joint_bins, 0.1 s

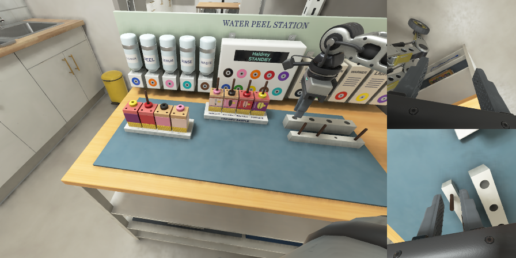R joints 85 85 -83 95 -90 92 -37, 383 -486 122, 0 0 -100, 74 -67 0, 24. L joints 91 111 -57 130 113 -115 -47, 202 418 254, 0 0 -100, 95 33 0, 64. Torso joints 420. Base. Head -20 45. Camera 117 -28 445, 67 -24 -71, -34 -94 0

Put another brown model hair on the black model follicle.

128 127 128 128 128 128 128 55 128 128 128 128 128 128 128 149 128 128 128 123 128 128
